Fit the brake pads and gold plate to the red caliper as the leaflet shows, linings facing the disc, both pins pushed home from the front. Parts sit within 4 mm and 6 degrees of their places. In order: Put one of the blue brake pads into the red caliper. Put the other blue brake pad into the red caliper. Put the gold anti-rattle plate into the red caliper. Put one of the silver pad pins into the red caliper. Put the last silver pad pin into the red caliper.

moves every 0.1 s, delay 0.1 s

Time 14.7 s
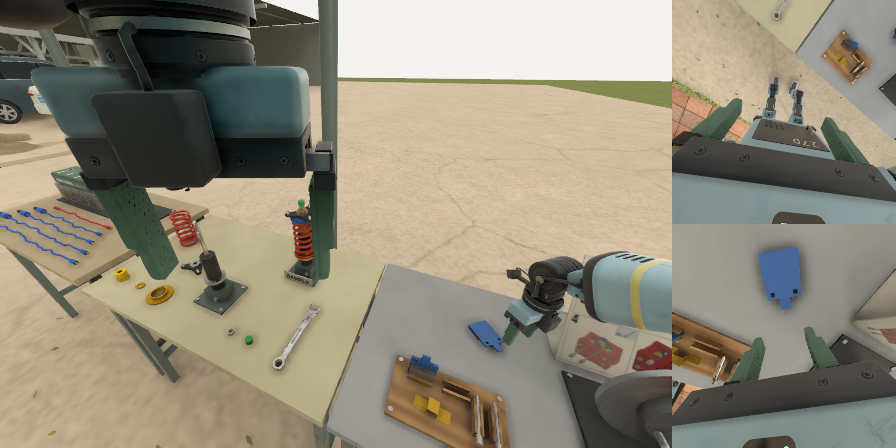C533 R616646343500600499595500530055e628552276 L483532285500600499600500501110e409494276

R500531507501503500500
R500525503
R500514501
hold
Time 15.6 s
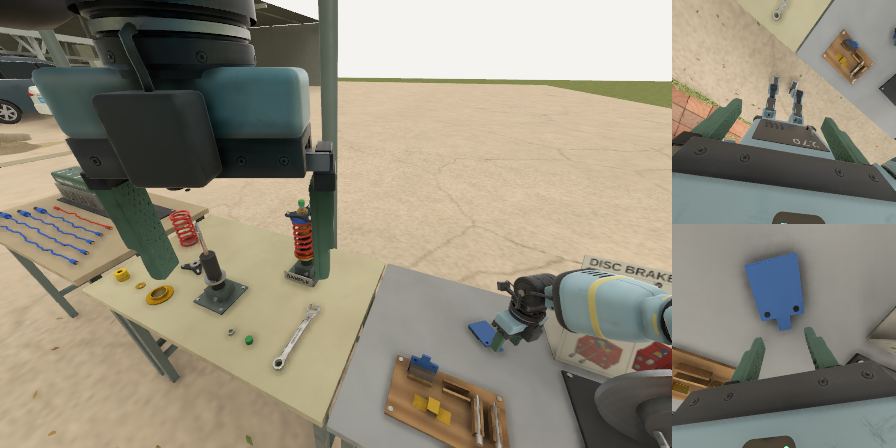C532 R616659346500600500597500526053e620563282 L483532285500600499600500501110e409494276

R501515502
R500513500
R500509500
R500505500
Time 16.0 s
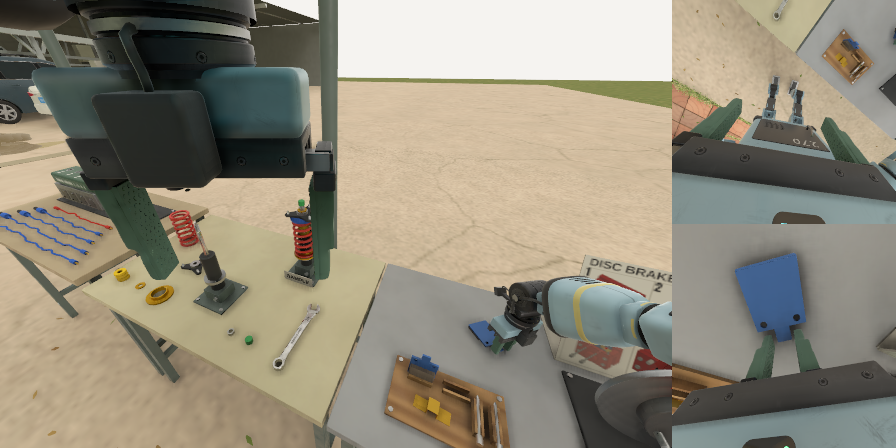C533 R616666347500600500597500524028e617568283 L483532285500600499600500501110e409494276

hold
hold
hold
hold
R500500500500500500497
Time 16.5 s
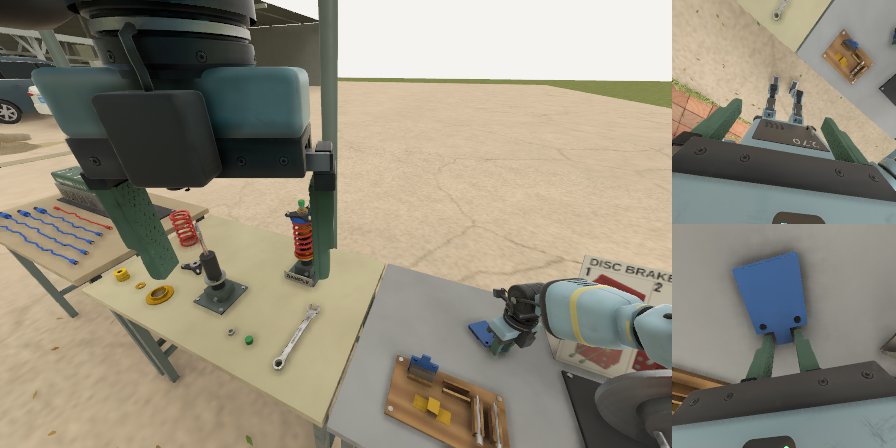C533 R616667347500600500597500524028e616569284 L483532285500600499600500501110e409494276

R500500500500500500496
hold
R500500500500500500497
hold
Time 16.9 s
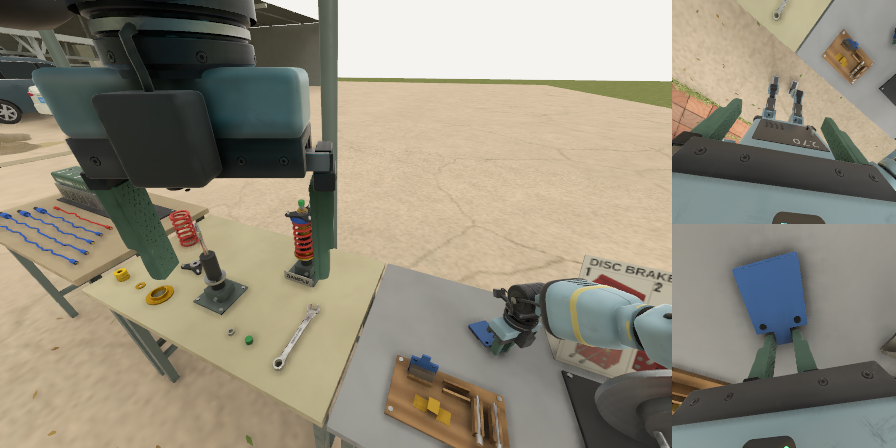C533 R616667347500600500597500524021e616569284 L483532285500600499600500501110e409494276

R500500500500500500497
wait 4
R500495501501500500500
R499489503502500500500
R499481507504500501500
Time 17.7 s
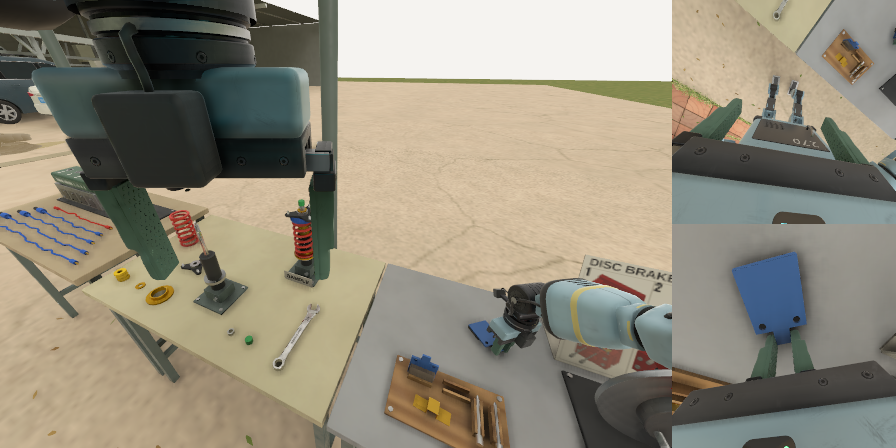C533 R616666347500600500597500524020e617568283 L483532285500600499600500501110e409494276

R498476510505500501500
R496472516506500501500
R494473521507500502500e501485502
R494476526507500502500
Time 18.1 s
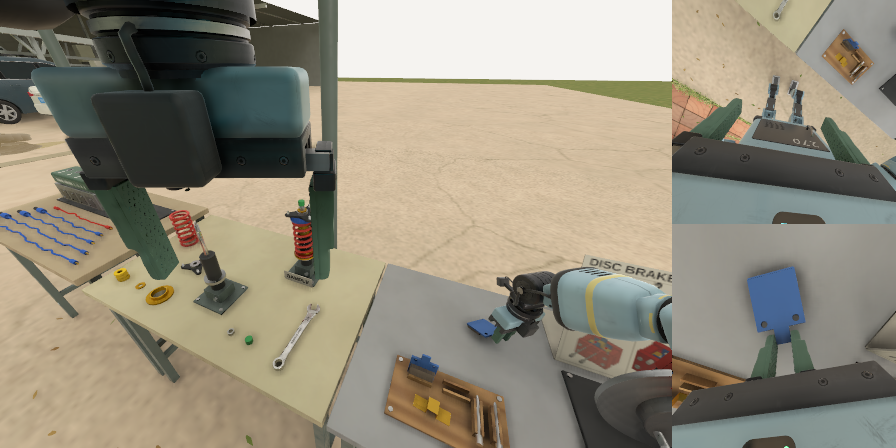C532 R615657352499600507597500524020e620562282 L483532285500600499600500501110e409494276

R493480530507500502500
R492487531507500501500
R492492531506500501500
R494497526505500501500
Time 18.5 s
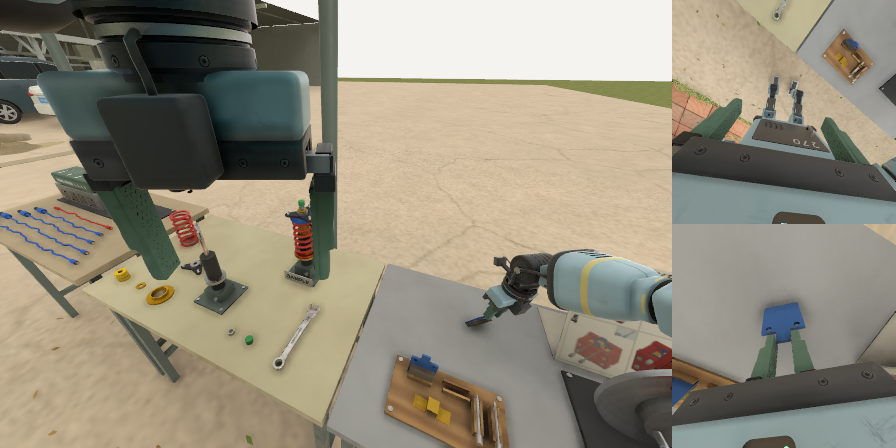C533 R612648364496598518597500524020e617560285 L483533286500600499600500501110e409494276

R495500520504500501500
R497502511
R499505503501500500500
R500506500
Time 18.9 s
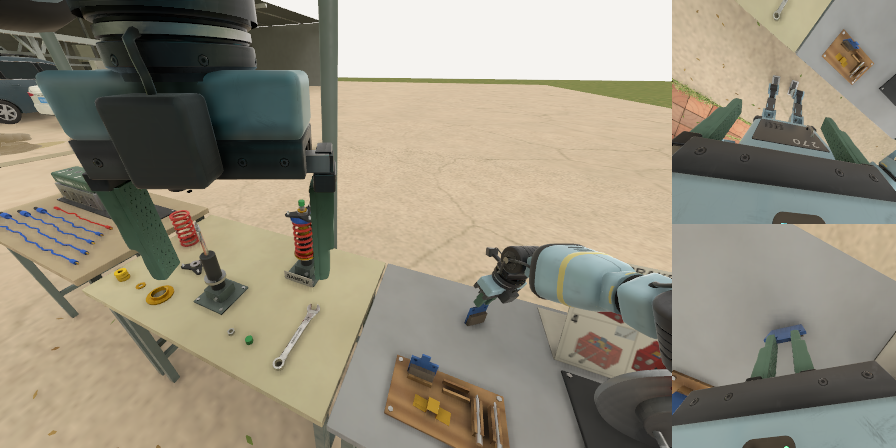C533 R610648373494597523597500524020e610564290 L483533286500600499600500501110e409494276

R500506499
R499504500
hold
hold
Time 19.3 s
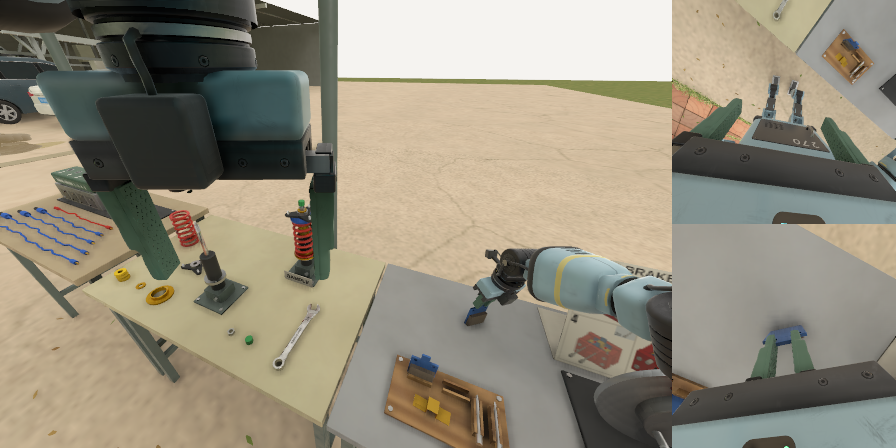C533 R610649373494597523597500524020e610565290 L483533286500600499600500501110e409494276

hold
R500501500500500500490
R500501500500500500490
R500501500500500500490
hold
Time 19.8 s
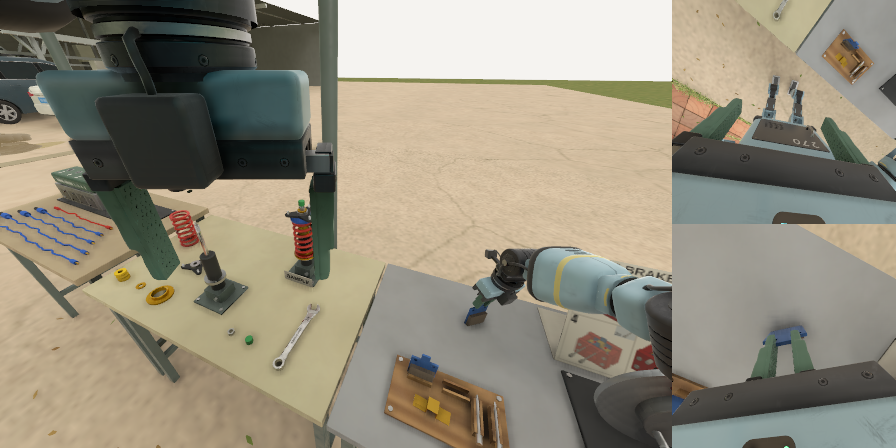C532 R610649373494597523597500524020e610565290 L483533286500600499600500501110e409494276

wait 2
R500488500
R500474500
R498459501501501500500
R493453499500502500500
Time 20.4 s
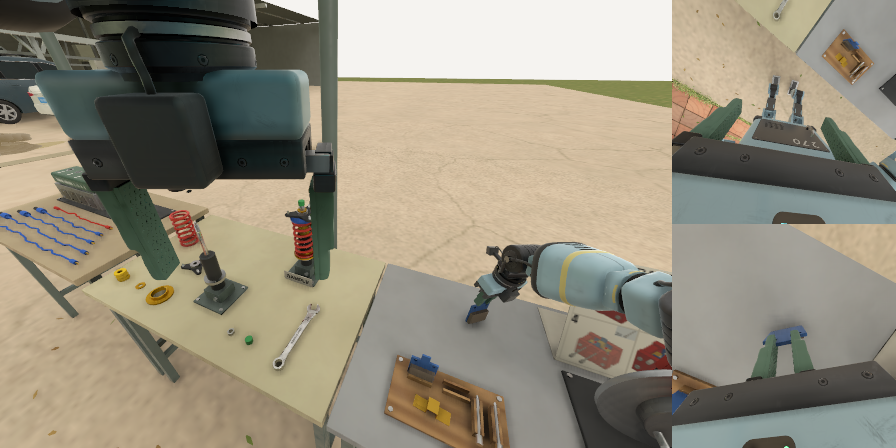C533 R610644373494597523597500524020e612561289 L483533285500600499600500501110e409494275

R486448499500504500500
R481446499500505500500
R480446499500505500500e504466495
R479445499501505500500e501467496
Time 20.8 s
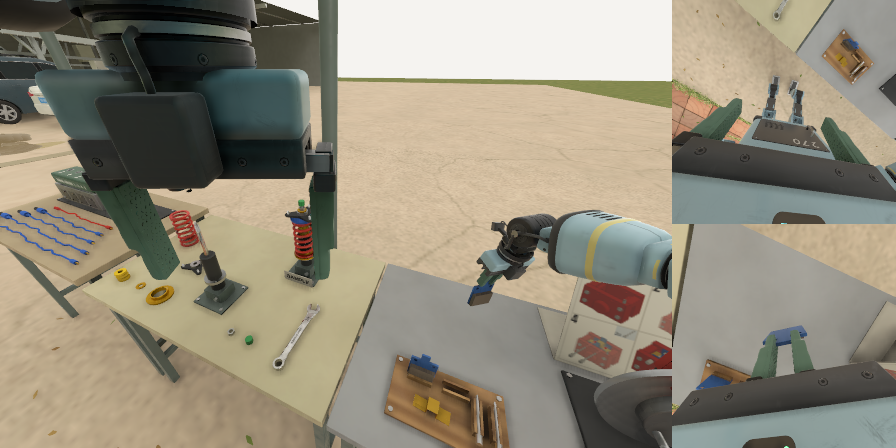C533 R605623372496597524598500519020e617548286 L483533286500600499600500501110e409494276

R479445499501505500500e499470496
R479444499501505501500e496471498
R478446498500506501500
R478443500500506500500
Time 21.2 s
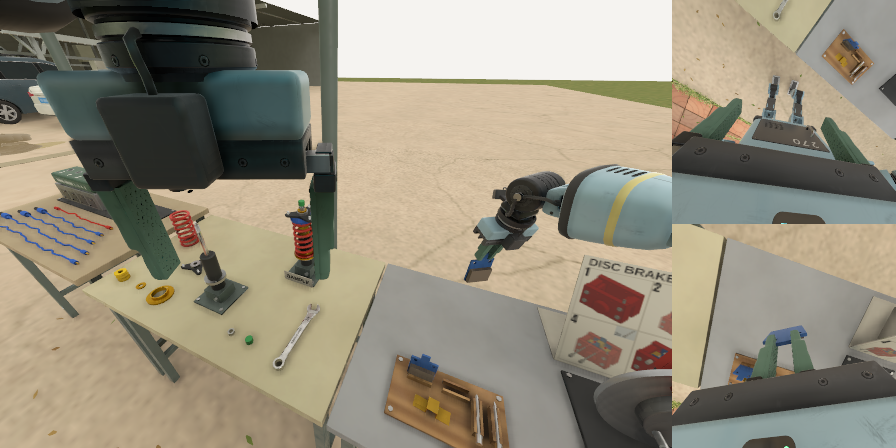C532 R596599372497597525599500511020e617534285 L483533286500600499600500501110e409494276

R479447499500505500500
R481450500501505500500
R485460499501504500500
R489471499
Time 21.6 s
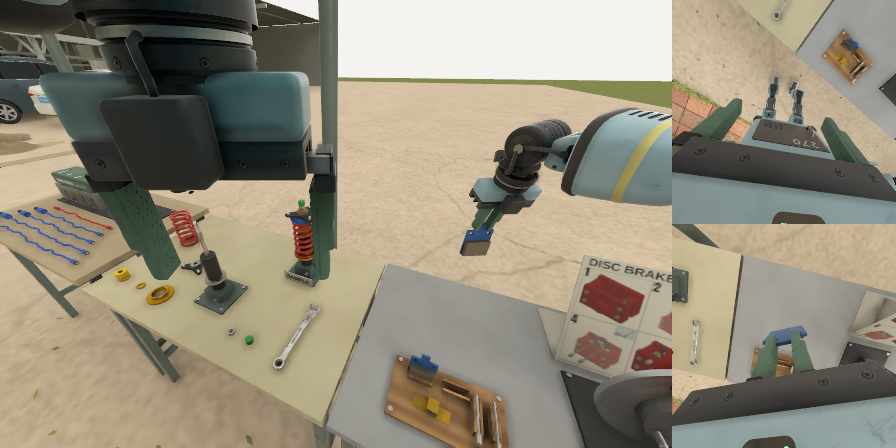C533 R587576371499597526600500503020e612524284 L483533286500600499600500501110e409494276

R494485500500501500500
hold
hold
hold
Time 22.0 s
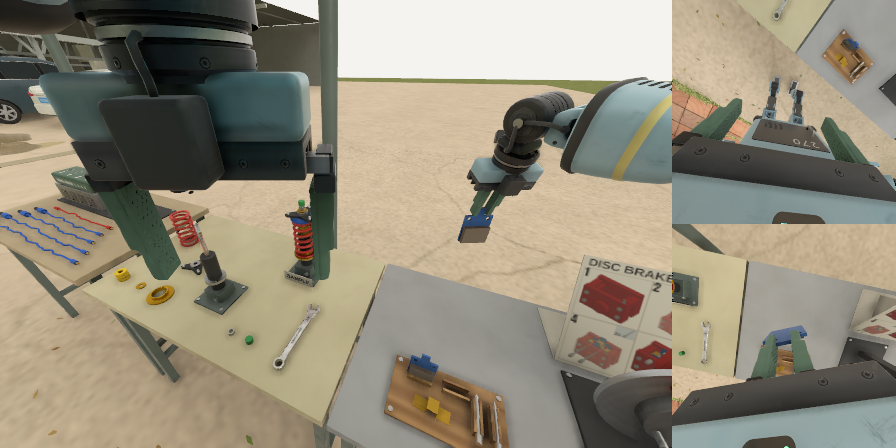C533 R584568371500597526600500501020e610520285 L483533286500600499600500501110e409494276

B500499499
B498496491
B494490477
B489483462
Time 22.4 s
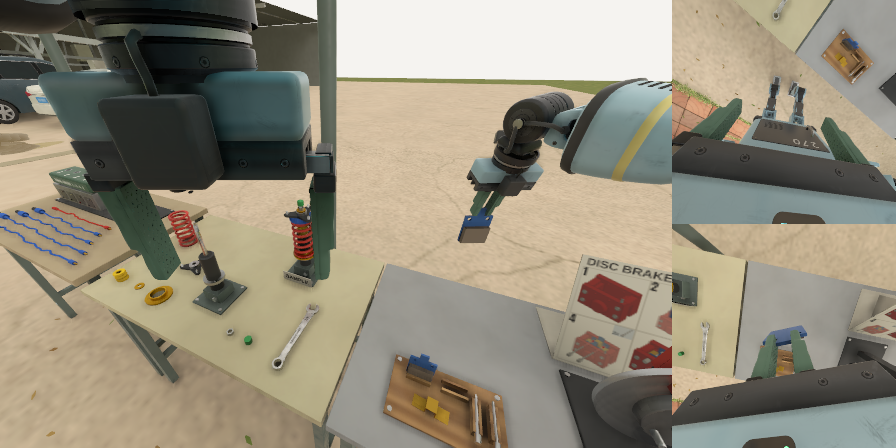C533 R584568371500597526600499501020e610520284 L483533286500600499600500501110e409494276

B485477448
B481473437
B480471432
B480470431
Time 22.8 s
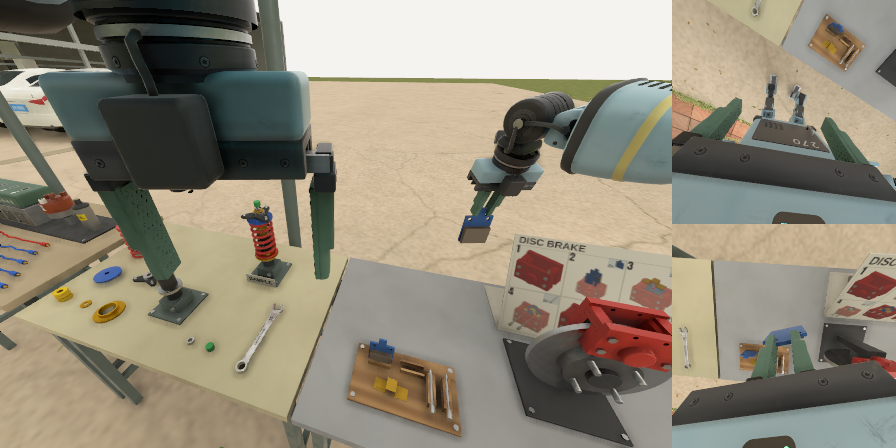C533 R584568371500597526600500501020e610520284 L483533286500600499600500501110e409494276

B481472435
B483475441
B486479451
B490485465
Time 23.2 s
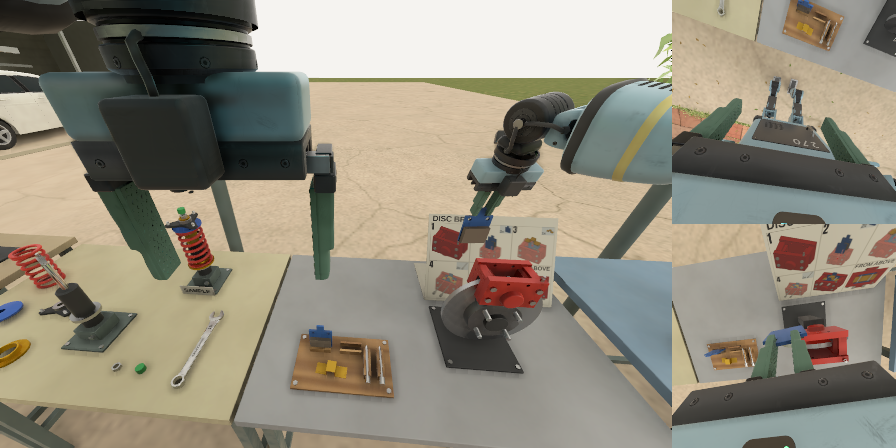C533 R584568371500597526600500501020e609520285 L483533286500600499600500501110e408494276

B495492482
hold
hold
hold
